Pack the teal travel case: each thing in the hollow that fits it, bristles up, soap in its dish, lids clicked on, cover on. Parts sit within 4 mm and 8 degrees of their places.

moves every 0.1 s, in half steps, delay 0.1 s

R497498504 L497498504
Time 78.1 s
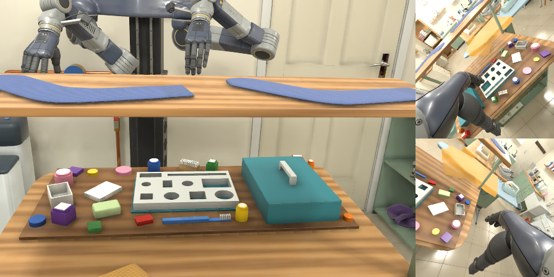C521 R391563529500600500491500400096t515488623i521606624m504606625r487607622l472604602e427561600 L491554559500600500509500600096t515512623i521394624m504394625r487393622l472396602e553542618

R497494504 L497494504
R498480502e500482500 L498480502e500482498
R498464502e500464500 L498464502e500466500
R497452504e498454498 L497452504e500456498
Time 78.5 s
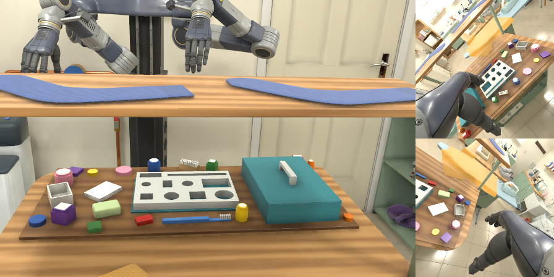C521 R391560529500600500491500400096t515488623i521606624m504606625r487607622l472604602e427559600 L491551559500600500509500600096t515512623i521394624m504394625r487393622l472396602e553540618

R497450504e499454496 L497448504e499454496
R498456502e498460498 L497454504e499460496
R498460502e498462500 L498458502e500462498
R500458502e500458500 L498458502e500460500
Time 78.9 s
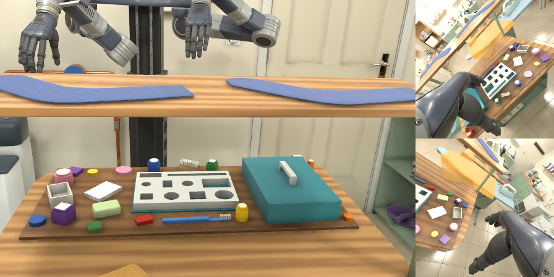C521 R391550529500600500491500400096t515488623i521606624m504606625r487607622l472604602e427549600 L491541560500600500509500600096t515512623i521394624m504394625r487393622l472396602e553530617

R497462504e500460500 L499462504e500462500
R497472504e501470504 L499472504e501470504
hold
hold
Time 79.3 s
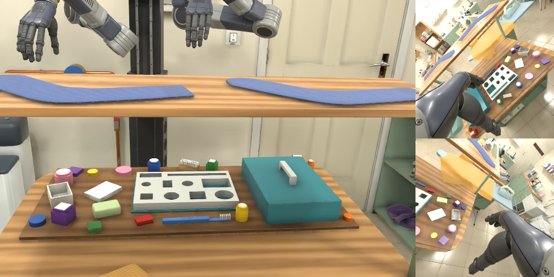C521 R391543529500600500491500400096t515488623i521606624m504606625r487607622l472604602e427541600 L491534559500600500509500600096t515512623i521394624m504394625r487393622l472396602e553522618

hold
hold
hold
hold
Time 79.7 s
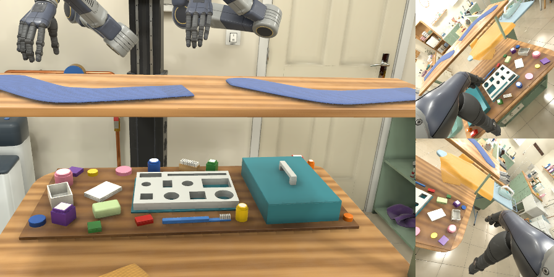C521 R391543529500600500491500400096t515488623i521606624m504606625r487607622l472604602e427541600 L491534559500600500509500600096t515512623i521394624m504394625r487393622l472396602e553522618

R493500503500502498500
R485504503500506498500
R473512501501510496500e481516491
R461520501503516494500e468526484
R449526501503522492500e461530481
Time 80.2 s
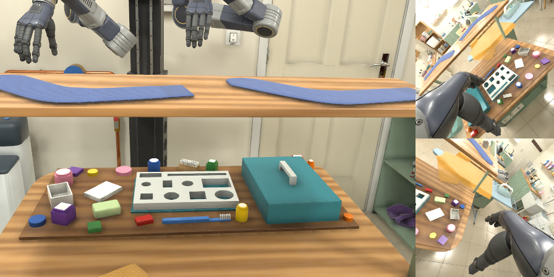C521 R388544529501600501486501401096t515488623i521606624m504606625r487607622l472604602e425542599 L491534559500600500509500600096t515512623i521394624m504394625r487393622l472396602e553522618

R437532503504526490500e455534480
R426540507504530487500e445540480
R416546514507536485500e436546485
R409552521507540485500e427550489
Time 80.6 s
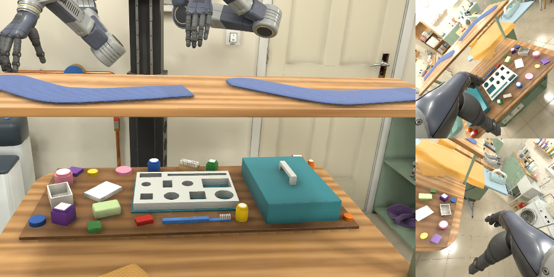C521 R373553529511599503464507407096t515488623i521606624m504606625r487607622l472604602e412552595 L491534559500600500509500600096t515512623i521394624m504394625r487393622l472396602e553522618

R402556527507542485500e420556494
R398558535507542485500e414556501
R398554539505538485500e413554509
R403552544502534486500e411554519
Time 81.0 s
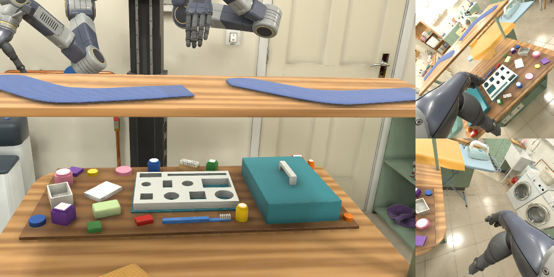C521 R355564535522598503441516421096t515488623i521606624m504606625r487607622l472604602e398562594 L491534559500600500509500600096t515512623i521394624m504394625r487393622l472396602e553522618

R408556551502532486500e411554531
R412558560505532485500e415552542
R421558565505526485500e420548549
R440542554501502494500e427544554
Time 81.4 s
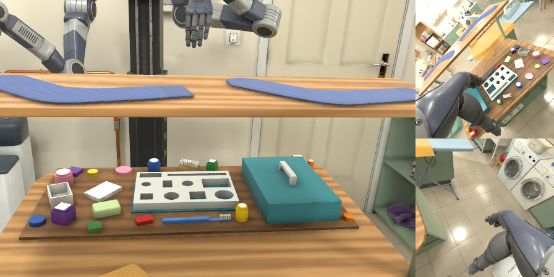C521 R335576545533594499425525439096t515488623i521606624m504606625r487607622l472604602e379573601 L491534559500600500509500600096t515512623i521394624m504394625r487393622l472396602e553522618

R465516528496466511500e432532551
R488500510492438523500e439522546
R503500505492428525500e447518546
R511508508494430523500e453516549
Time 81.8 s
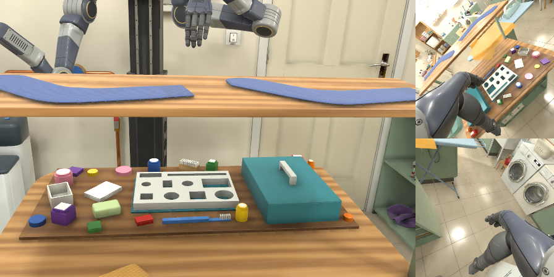C521 R326582553527596504438520424096t515488623i521606624m504606625r487607622l472604602e364581612 L490534560500600500509500600096t515512623i521394624m504394625r487393622l472396602e553522618

R518514511495432519500e459516550
R524520514495434515500e465514549
R529522517494438511500e473512548
R533522518493442507500e480510545
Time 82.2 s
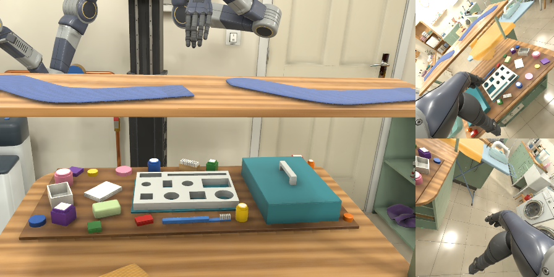C521 R329585555508599510483511402096t515488623i521606624m504606625r487607622l472604602e355585623 L491534559500600500509500600096t515512623i521394624m504394625r487393622l472396602e553522618

R535524518493446505500e483510542
R535524518493452503500e487508538
R535520518494458501500e490506535
R533516518494464499500e493506529
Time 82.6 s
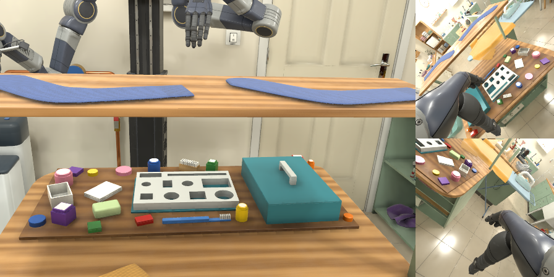C521 R337591558500600506523506403096t515488623i521606624m504606625r487607622l472604602e351587633 L491534559500600500509500600096t515512623i521394624m504394625r487393622l472396602e553522618

R528512515494472499500e496504524
R522508512494478497500e497502518
R519506509496484497500e498502514
R513506506496490497500e499502508
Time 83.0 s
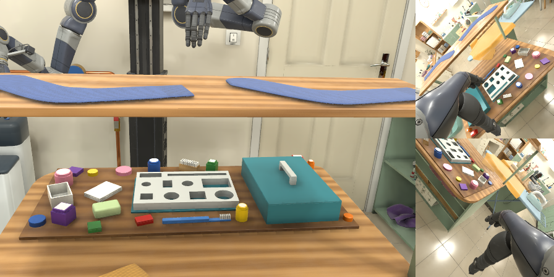C521 R343593561499600501545502411096t515488623i521606624m504606625r487607622l472604602e350588639 L491534559500600500509500600096t515512623i521394624m504394625r487393622l472396602e553522618

R505502505498494500500
hold
hold
hold
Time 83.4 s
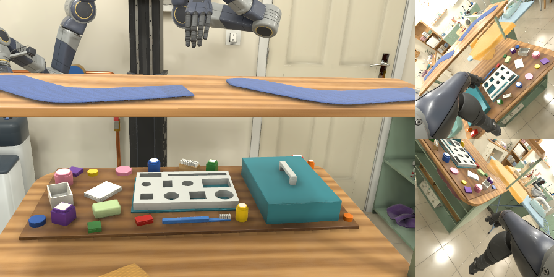C521 R345594561500600500550500413096t515488623i521606624m504606625r487607622l472604602e350588640 L491534559500600500509500600096t515512623i521394624m504394625r487393622l472396602e553522618

hold
hold
R499498504
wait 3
B502502501
B509508506
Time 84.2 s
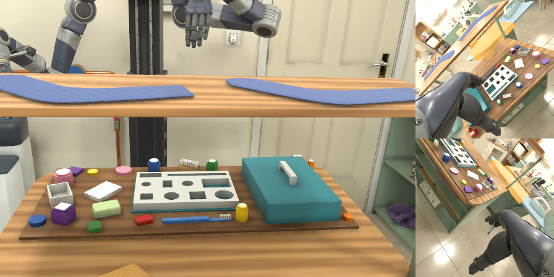C521 R345594562500600500550500413096t515488623i521606624m504606625r487607622l472604602e350588640 L491534559500600500509500600096t515512623i521394624m504394625r487393622l472396602e553522618

B519516512
R505500495 B528524517
B535531521
B541537525
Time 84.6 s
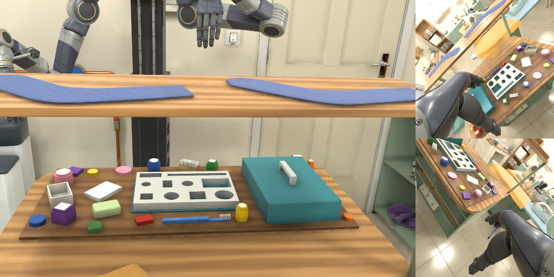C521 R359594545500600500554500416096t515488623i521606624m504606625r487607622l472604602e361588624 L504534551500600500504500600096t515512623i521394624m504394625r487393622l472396602e565522612

B545541528
B546542530
B545541529
B543539527
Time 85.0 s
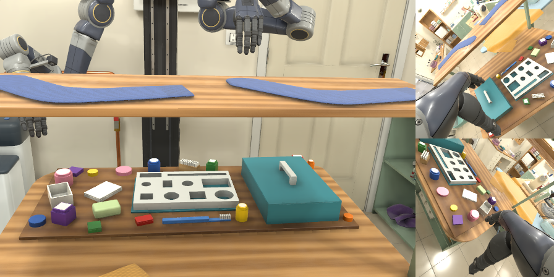C521 R384594520500600500561500420096t515488623i521606624m504606625r487607622l472604602e376588603 L529534537500600500497500600096t515512623i521394624m504394625r487393622l472396602e581522604

B539536525
B533530521
B526522516
B517514511
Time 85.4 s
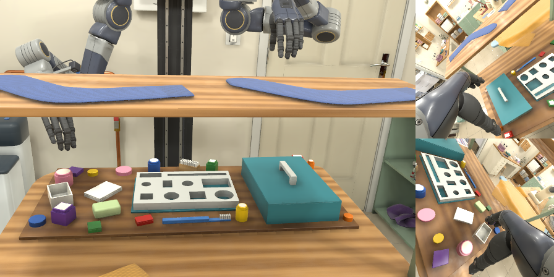C521 R409594500499600500566501425096t515488623i521606624m504606625r487607622l472604602e396588580 L552534527499600500490500599096t515512623i521394624m504394625r487393622l472396602e599522598

B507506505
hold
hold
hold
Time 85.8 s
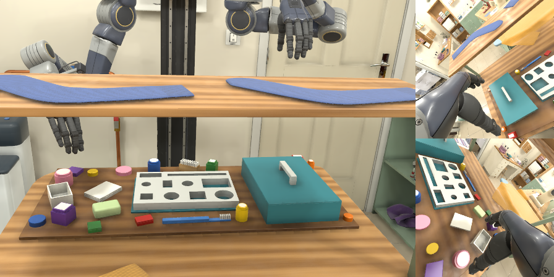C521 R412594497500600500567500426096t515488623i521606624m504606625r487607622l472604602e401588575 L555534526500600500488500599096t515512623i521394624m504394625r487393622l472396602e604521596

hold
hold
hold
hold
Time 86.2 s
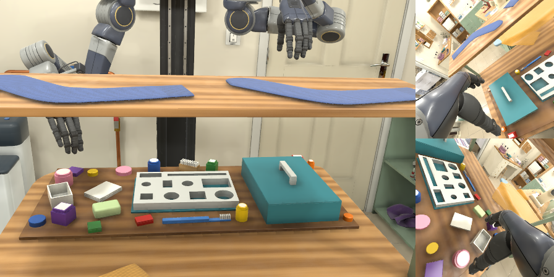C521 R412594497500600500567500426096t515488623i521606624m504606625r487607622l472604602e400588575 L555534525500600500488500599096t515512623i521394624m504394625r487393622l472396602e604522596

hold
hold
hold
Lr500501500
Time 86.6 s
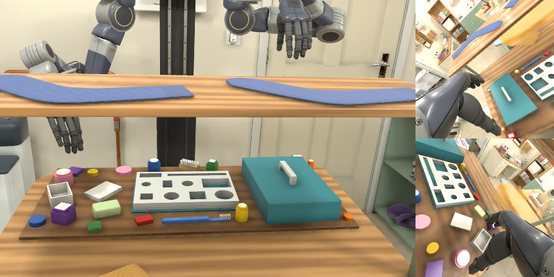C521 R412594497500600500567500426096t515488623i521606624m504606625r487607622l472604602e401588575 L555534526500600500488500599096t515512623i521394624m504394625r487393622l472396602e604522596

Li501500500m501500500r500518501l500505503
Li502500500r500547490l503533506
Lm502500500r502563461l507560489
Li502500500r502546449l507559460
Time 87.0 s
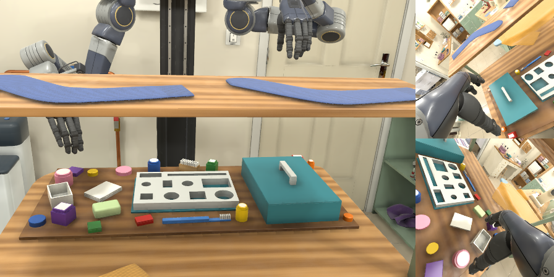C521 R412594497500600500567500426096t515488623i521606624m504606625r487607622l472604602e401588575 L555534525500600500488500599096t515512623i522395624m505394625r487426619l474415609e604522596

Lr502521459l503532455
Lr501503482
Lr501500496l500497489
L502500502t500497501i500506501m500503500r500499495l501499495
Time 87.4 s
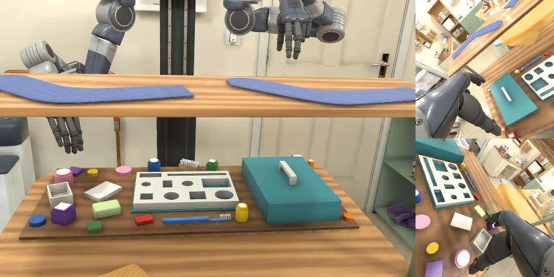C521 R412594497500600500567500426096t515488623i521606624m504606625r487607622l472604602e401588575 L555534526500600500488500599096t515512623i524395624m506394625r490460571l478461564e604522596

L524498512500504500500t500489501i500515501m500512500
L551498523500508500500t500489501i500514501m500512500
L575500534500512500500t500487500i500511500m500512500
L591502538500516500500t500489500i500511500m500512500e495548572
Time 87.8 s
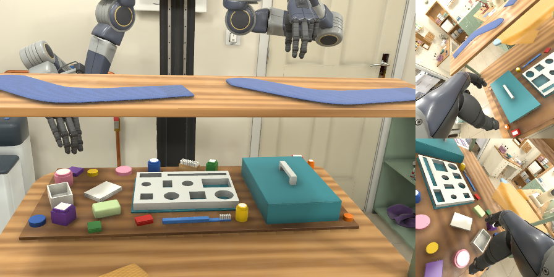C521 R412594497500600500567500426096t515488623i521606624m504606625r487607622l472604602e401588575 L565534529500600500494500600077t515500624i524410626m506406625r490460566l479461560e604528605

L593514539500516500500t500487500i500511500m500512500e489548571
L585532535500514500500t500487500i500510500m500512500
L563560525500510500500t500495500i500505500m500505500
L540582517500506498500t500497500i500503500m500505500
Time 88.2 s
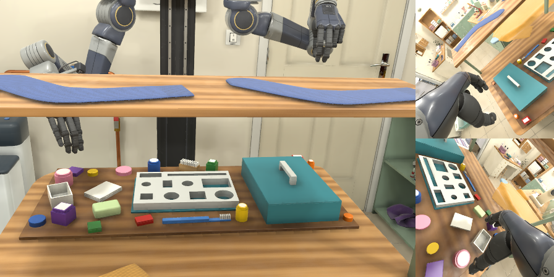C521 R412594497500600500567500426096t515488623i521606624m504606625r487607622l472604602e401588575 L582539536499600500503500600052t515487624i524421626m506419625r490460566l479461560e602537616

L517596509500504498500t500502500i500501500m500501500
L503600505t500495499i500504499m500503499r500500499l500500499e460572530
L498600502t500498500i500500499m500502500l500501500e456568529
L498600502t500495500i500502500m500503500e444578517
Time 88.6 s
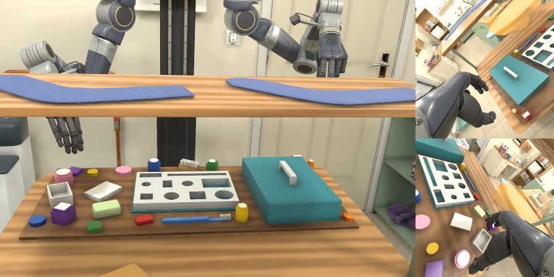C521 R412594497500600500567500426096t515488623i521606624m504606625r487607622l472604602e400588575 L586561537500600500506500600047t515485624i524424625m506422625r490460566l479461559e594554624

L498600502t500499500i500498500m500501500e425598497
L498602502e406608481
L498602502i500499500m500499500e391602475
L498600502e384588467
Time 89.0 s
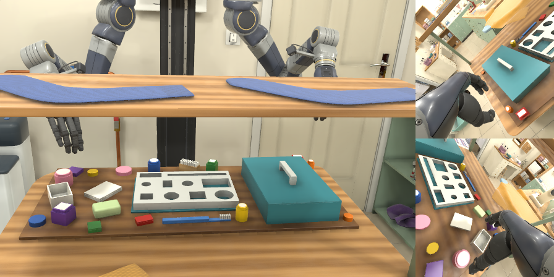C521 R412594497500600500567500426096t515488623i521606624m504606625r487607622l472604602e401588575 L586584537499600500506500600045t515483624i524423625m506424625r490460566l479461560e578575624

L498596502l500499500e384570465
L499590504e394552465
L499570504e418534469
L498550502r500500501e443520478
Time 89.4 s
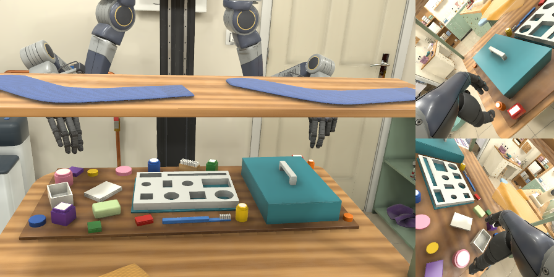C521 R412594497500600500567500426096t515488623i521606624m504606625r487607622l472604602e400588575 L586606537499600500506500600045t515483624i524423625m506423625r490460566l478461560e549592615

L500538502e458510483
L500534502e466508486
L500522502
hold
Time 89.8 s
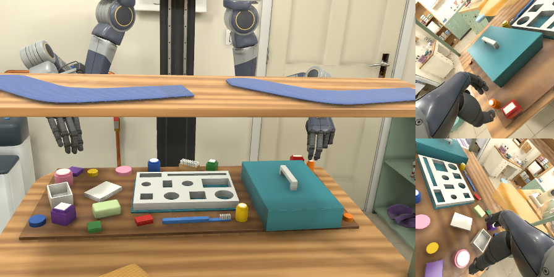C521 R412594497500600500567500426096t515488623i521606624m504606625r487607622l472604602e401588575 L586613537500600500506500600045t515483624i524423625m506423625r490460566l478461560e542594612

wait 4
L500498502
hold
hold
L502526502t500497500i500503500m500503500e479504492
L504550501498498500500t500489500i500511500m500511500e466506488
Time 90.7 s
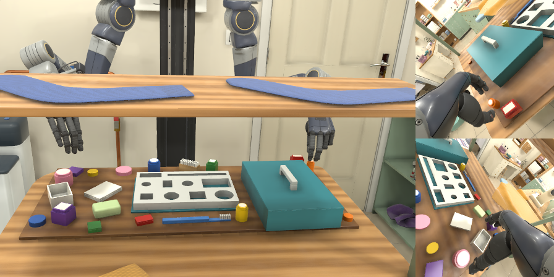C521 R412594497500600500567500426096t515488623i521606624m504606625r487607622l472604602e400588575 L586614537500600500506500600045t515483624i524423625m506423625r490460566l478461560e540594611

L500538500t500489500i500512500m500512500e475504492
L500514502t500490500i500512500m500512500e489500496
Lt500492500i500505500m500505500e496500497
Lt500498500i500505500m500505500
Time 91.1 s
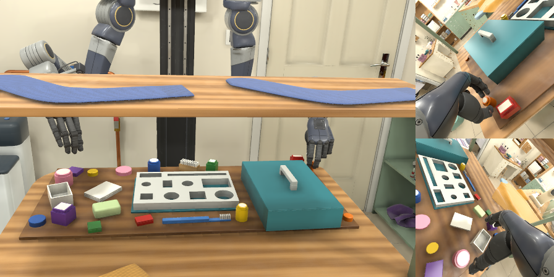C521 R412594497500600500567500426096t515488623i521606624m504606625r487607622l472604602e400588575 L586621537500600500505500600023t515473624i524435625m506435625r490460566l478461560e536595610

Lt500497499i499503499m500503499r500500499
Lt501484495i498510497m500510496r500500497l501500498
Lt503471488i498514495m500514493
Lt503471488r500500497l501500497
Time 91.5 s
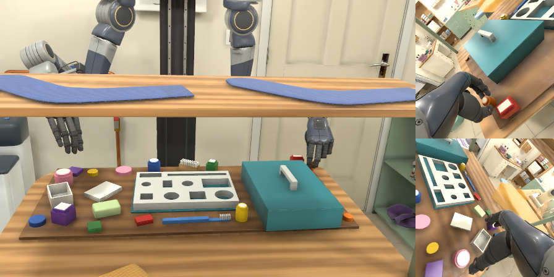C521 R412594497500600500567500426096t515488623i521606624m504606625r487607622l472604602e400588575 L586621537500600500505500600016t516470624i523439625m506438625r490460565l479461559e536595610

Li498514495m499514494r500500497
L500494502t502474490r500500497l501500497
L500478502t502476491i497513495m499514494r500500497
L496462501t501479493i498512496m500513495r500500497l500500498
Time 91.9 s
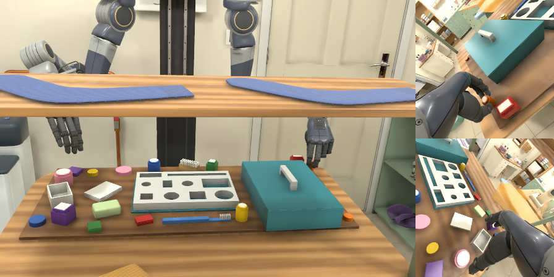C521 R412594497500600500567500426096t515488623i521606624m504606625r487607622l472604602e400588575 L586621537500600500505500600015t516468623i524439625m506438625r490460562l479460556e536595610

L482448497t501481494i498510497m500511496l500500498
L463442489t501483494i498509497m499510496r500499497l500500498
L441448479t501484495i498508498m499509496l500499498
L419458474t501485496i499507498m499508497l500499498
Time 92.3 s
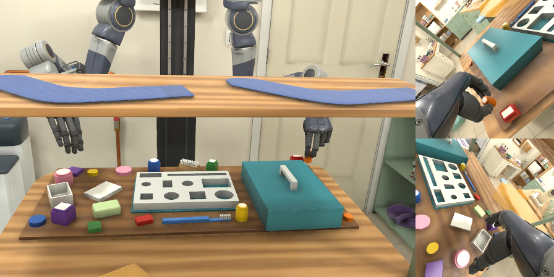C521 R412594497500600500567500426096t515488623i521606624m504606625r487607622l472604602e400588575 L582610536500600499505501600016t516470624i524440625m506438625r490460559l479460553e539594610

L408472470t501486496r500499499
L404484469l500499499
L402492469t501487496i499506498m500507497r500499499
L402496469r499499499l500499499
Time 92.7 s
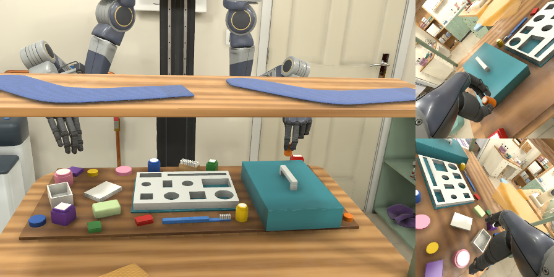C521 R412594497500600500567500426096t515488623i521606624m504606625r487607622l472604602e400588575 L563604529500600500505500600016t516470624i524439625m506438625r490459557l478459552e534595610

L404498469r499499499
L404498467t500486496r499499499
L402500467
L404500469
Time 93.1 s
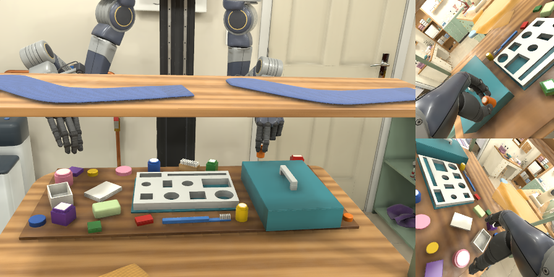C521 R412594497500600500567500426096t515488623i521606624m504606625r487607622l472604602e400588575 L541603522500600500505500600016t516470624i524439625m506438625r490458556l478458551e531595610

L404498469
L404498467
L404500467e568482425
L404500469500500502500
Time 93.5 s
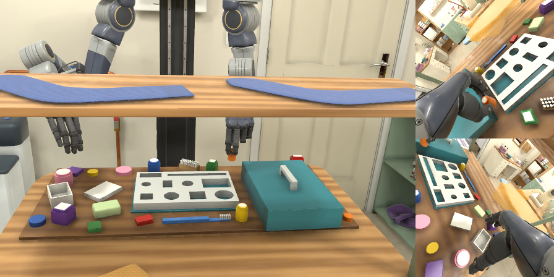C521 R412594497500600500567500426096t515488623i521606624m504606625r487607622l472604602e400588575 L519603514501600500505500600016t515470624i524440625m506438625r489457556l478458551e543594602

L402500469
L402498469
L402498469
L402500469
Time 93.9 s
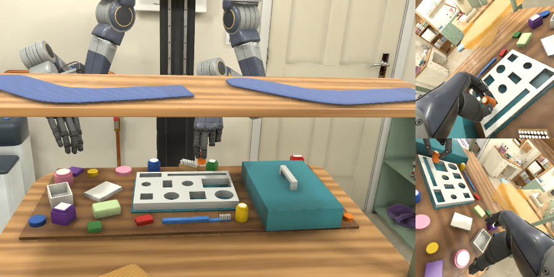C521 R412594497500600500567500426096t515488623i521606624m504606625r487607622l472604602e400588575 L495603506501600500505500600016t515470624i524440625m506438625r489457556l478458551e548587577

L404504469e466464419
L406510469
L414518471
L427524475
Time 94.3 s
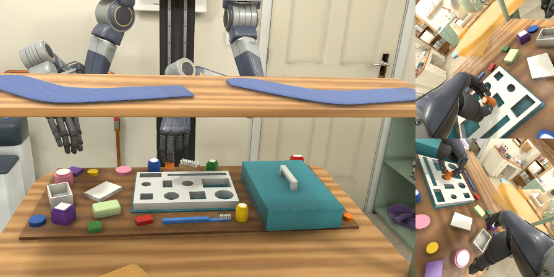C521 R412594497500600500567500426096t515488623i521606624m504606625r487607622l472604602e401588575 L476605499501600500505500600016t515470624i524440625m506438625r489457556l478458551e541581564

L450532485
L471534493
L490522498
hold
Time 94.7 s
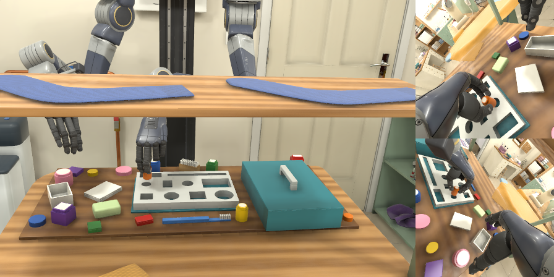C521 R412594497500600500567500426096t515488623i521606624m504606625r487607622l472604602e401588575 L463611495500600500505500600016t515470624i524440625m506438625r489457556l478458551e533578558

hold
hold
hold
hold
L502506500498500500500
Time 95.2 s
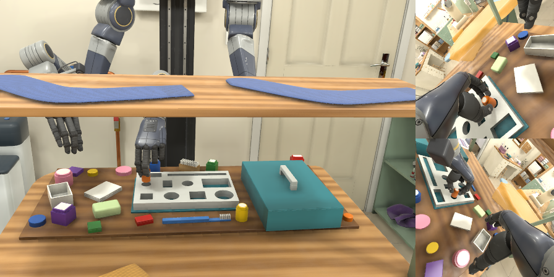C521 R412594497500600500567500426096t515488623i521606624m504606625r487607622l472604602e401588575 L463612495500600500505500600016t515470624i524440625m506438625r489457556l478458551e533578559

L502514500
L502520502498500502500
L502522502
L502516502500500500500
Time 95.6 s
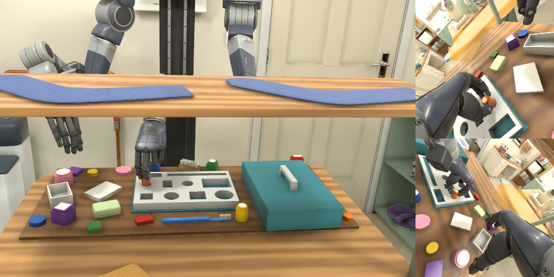C521 R412594497500600500567500426096t515488623i521606624m504606625r487607622l472604602e401588575 L463615495500600499505501600016t515470624i524440625m506438625r489457556l478458551e533579560

Lt502486496i498507498m500508496
hold
hold
L502506502t500493498i499504499m500504499
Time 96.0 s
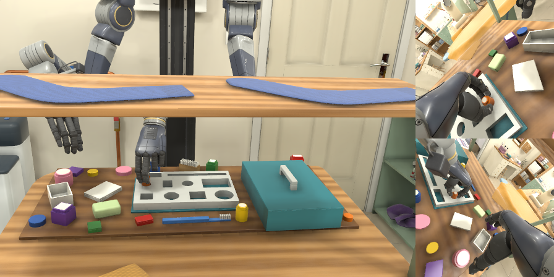C521 R412594497500600500567500426096t515488623i521606624m504606625r487607622l472604602e401588575 L463617495500600499505501600016t516470624i524439625m506439625r489457556l478458551e533580561

L504514503t499500500i501500500m500500501
L504512503t499501500i501499500m500498500
L502502502t499502500i500497500m500497500
L502492502t500503500i500496500m500496500
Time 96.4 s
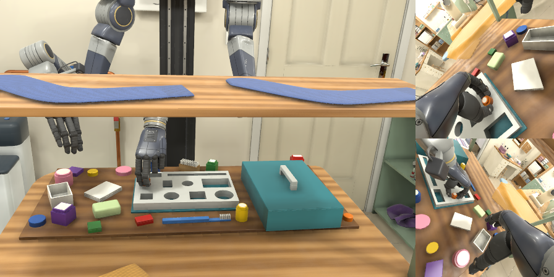C521 R412594497500600500567500426096t515488623i521606624m504606625r487607622l472604602e401588575 L463620495500600499505501600019t516472624i525438626m506437626r489457556l478458551e533580561

L504484503t500508500i500490500m500491500r500501502l500501501
L514466515500504500500t500511500i500486500m500487500r500502506l501503503e517498497
L525452533500508500500r500501504l500501504e529504509
L545458557500514500500r500501503l501501503e542520538
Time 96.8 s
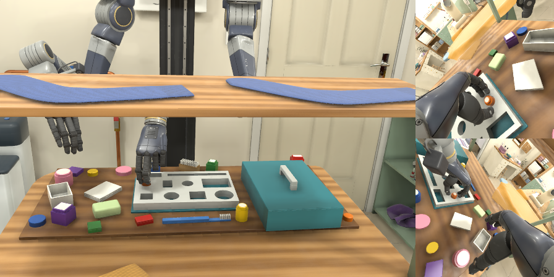C521 R412594497500600500567500426096t515488623i521606624m504606625r487607622l472604602e401588575 L464616496500600499507501600034t515478624i524429626m506429626r490459558l478459552e534580561

L561474578502520500500r500501505l501500506
L568486587502524498500
L564496586502524498500r500500504
L551502570502520500500
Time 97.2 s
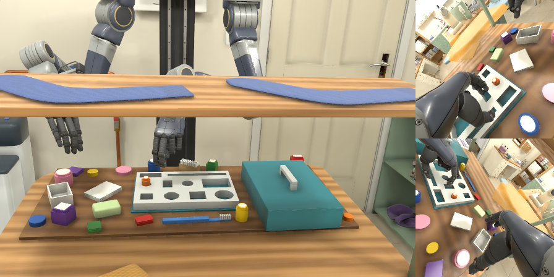C521 R412594497500600500567500426096t515488623i521606624m504606625r487607622l472604602e401588575 L476609511500600499520501598046t515484624i524423626m506422626r490460564l479461558e544587576

L536504551500514500500r500500501e497522585
L531506542500510498500e482518580
L530506540502510498500e435520604
L525506533500510500500e380512619
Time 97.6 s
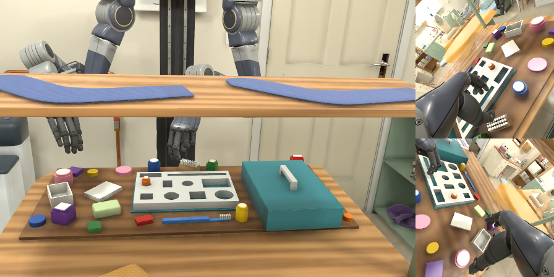C521 R412594497500600500567500426096t515488623i521606624m504606625r487607622l472604602e400588575 L485610523500600499532501595046t515484624i524423626m506422626r490460566l479461559e544593598

L519510528500508500500e366494604
L517516527500506498500e400482574
L516516523500506498500e440482550
L514512515
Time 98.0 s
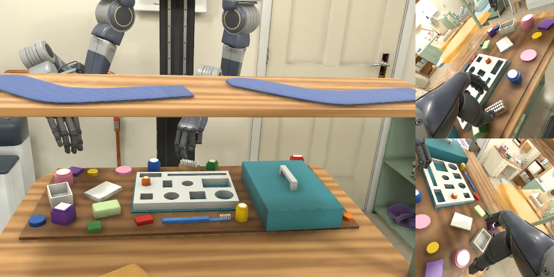C521 R412594497500600500567500426096t515488623i521606624m504606625r487607622l472604602e400588575 L490612529499600500537501593046t515484624i524423626m506422626r490460566l479461559e518593621

hold
hold
hold
L499516504t500498500i500503500m500503500
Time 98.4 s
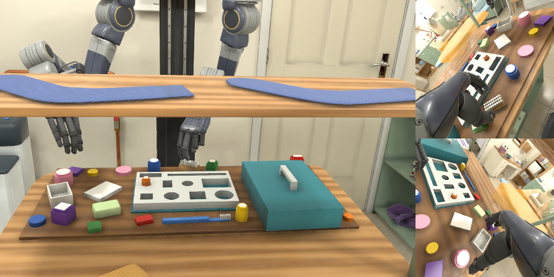C521 R412594497500600500567500426096t515488623i521606624m504606625r487607622l472604602e400588575 L491613530500600500539500592046t515484624i524423626m506422626r490460566l479461559e515591624

L499532504t500495500i500506500m500506500
L501538504
L502534502t500496500i500506500m500506500
L502524500t500496500i500506500m500506500
